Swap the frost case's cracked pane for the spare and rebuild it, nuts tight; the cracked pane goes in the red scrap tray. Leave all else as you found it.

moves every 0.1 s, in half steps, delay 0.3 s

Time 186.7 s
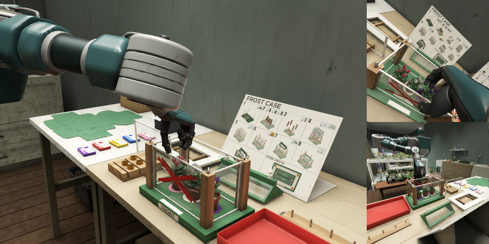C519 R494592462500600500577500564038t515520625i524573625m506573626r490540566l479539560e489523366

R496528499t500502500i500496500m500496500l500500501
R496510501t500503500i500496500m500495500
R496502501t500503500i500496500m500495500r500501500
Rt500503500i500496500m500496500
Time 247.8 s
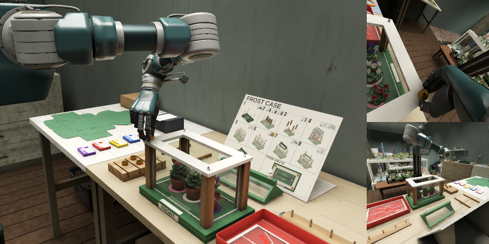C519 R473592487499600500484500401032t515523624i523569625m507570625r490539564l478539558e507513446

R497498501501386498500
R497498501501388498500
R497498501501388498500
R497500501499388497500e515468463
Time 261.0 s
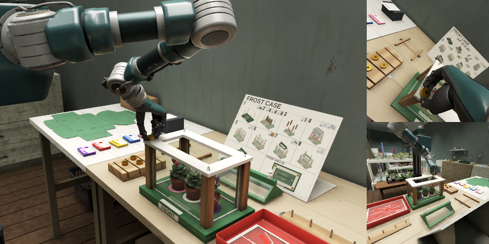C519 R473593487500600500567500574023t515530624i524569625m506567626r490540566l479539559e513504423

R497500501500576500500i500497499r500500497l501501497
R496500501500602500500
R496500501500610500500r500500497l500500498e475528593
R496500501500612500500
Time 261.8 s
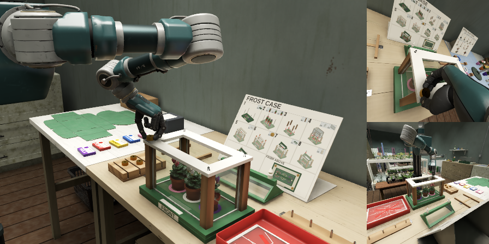C519 R473593488500600500600500493019t515531624i524564624m507565626r490540559l479540553e508517443

R497500497502614501500e491410533
R497500497502614501500
R499498497500616500500i499495499m499497499r500501499l500501499
R501500496501614503500
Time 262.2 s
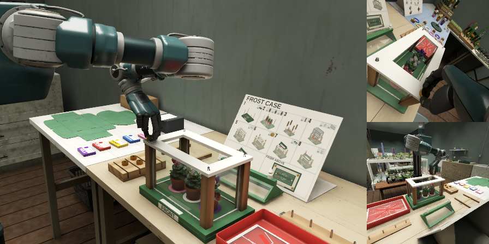C519 R473593488500600500560500420019t516531624i524565625m507564626r490541557l479540552e505528447

R504502495502614501500t504512497r499501499
R502502494502616501500t505511497e523472442
R502500494502616501500t507512497
R500500494502614501500
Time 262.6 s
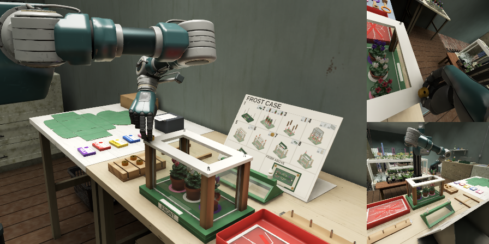C519 R473593488500600500478500402016t513531624i524564625m506561625r490542556l478541551e507519445

R501502492502614501500
R499502491500614500500t508512497
R497502491500614500500
R495502490503610499500
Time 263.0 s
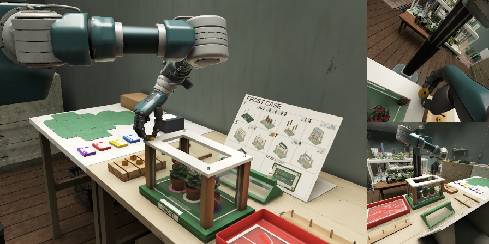C519 R473593489500600500412500453017t512531624i523564625m506560624r490543556l478542550e512516431

R495502490503602499500e498470419
R492502491502584501500t506508498i500497499e496460450
R490502492502546501500t501501500i500499500m500499500e497480472
R490502492500498500500t500498500i500499500m500500499e500512494
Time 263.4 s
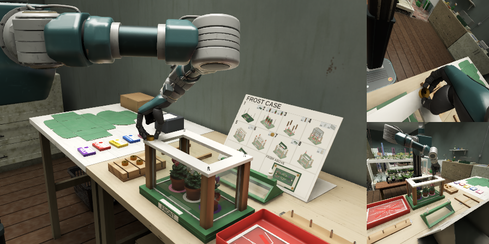C519 R474593489500600500407500535017t512531624i523564625m505561625r490543556l478542550e514515409

R492500493498446499500t500498500i500501500m500501500e505542516
R493500496501410498500t501498500i500502500m500501499
R494500498500392500500t501497500i500503500m500501500
R496498501500386500500t502495500i500504500m500505500r500499502l500499501
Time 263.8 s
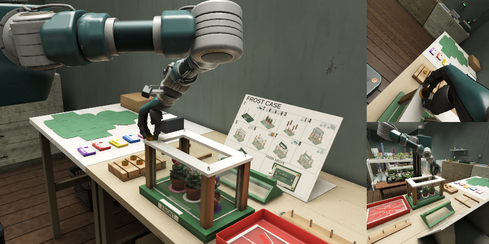C519 R474593488500600500425500566019t511530624i524565625m505563625r490543556l478542550e514511403

R497498501500386500500t502495500m501505500r501497503l501498505
R497498501499386497500t502496500m501504500r500498506l500499504
R496500501499384497500t502499500r500499504l501498504
R497500501499384497500r500500503l501499504e474476597
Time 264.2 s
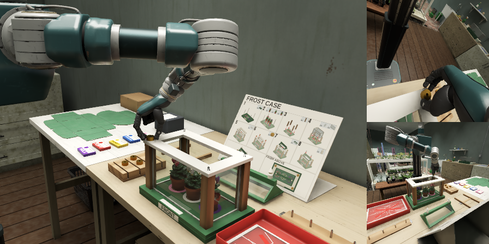C519 R473593487499600500400499497026t513526624i524568625m505566625r490542556l478541551e514518418

R498498499499386497500r500500502l501499504
R500498500499386496500t500501500r500500502l500501503
R498500499501386496500r500500502l500500502
R498500499501386498500r500500502e476474547
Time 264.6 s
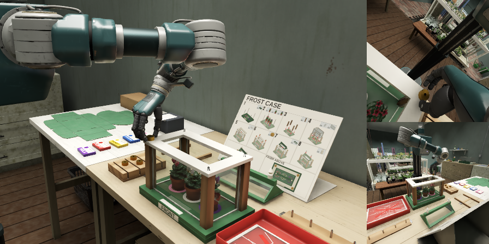C519 R473593488499600500437499422032t515523624i524570625m506570625r490540562l479539556e510516439

R498498499499386497500r500500502
R497498501499386497500r500500502
R497498501499386497500
R498498499501386498500
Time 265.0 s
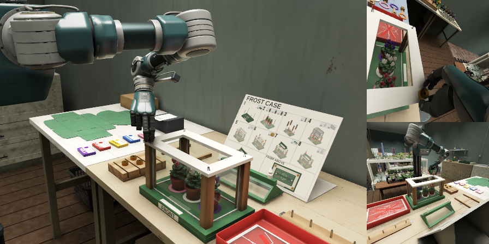C519 R473593488499600500518501402031t515524624i524570625m506570625r490540564l478539559e505512451

R498500499500388500500
R498500499498388499500
R497500501499386497500
R497500503501386498500t500502500i500499500m500498500
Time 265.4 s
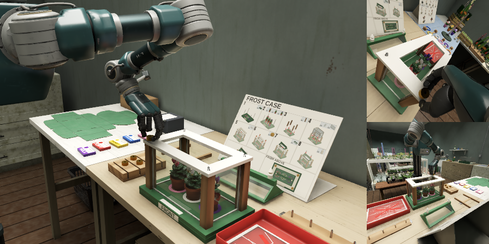C519 R473593488500600500587500450031t515524624i524570625m506570625r490540566l479539559e503505453

R496500501500390500500i500500501m500499500e538494399
R496500499500398500500t500501500m500499500e548538362
R501500498501434498500t500504500i500496500m500495500e535548389
Ri500494500
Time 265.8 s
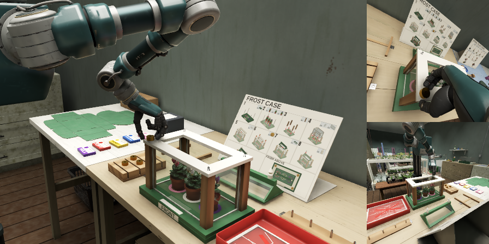C519 R474593488500600500594500533030t515524624i524569625m506570625r490540566l479539559e506496444

Rt500504500i500494500m500495500e506516481
Rt500504500i500500499m500499500
Rt500501500i500502500m500501500
Rt500503499i500497499m500498499r500500499
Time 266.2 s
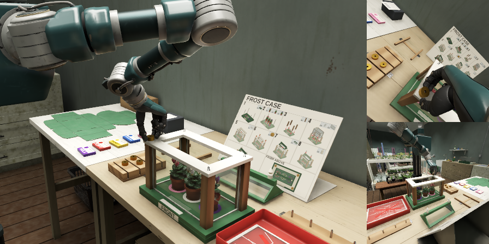C519 R474593487500600500567500575024t515528624i524567626m506565625r490540566l479539559e512502424

R498500499502506501500t501507498i499493499m500495498r500500497l501501498
R497500501502544501500t501511497i499491498m500492497
R497500501500588500500t501508498i499495499m500494498r500500497l501501497e488538580
R496500501500610500500t500506498i499496499m500496498r500500497
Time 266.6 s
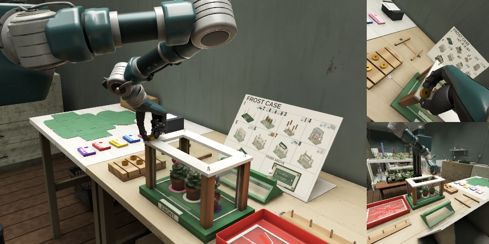C519 R473593487500600500567500574022t515529624i524566625m506566626r490540566l479539559e513504423

R494500500500614500500t500508498m500496499r500500497l500500498
R494500498499612502500t501509497i499496499m500495498r500500497l500500498
R494500498499612502500t502510498i499495499m499494498r500500497l500500498
R496500499500614500500m499493498l500501498
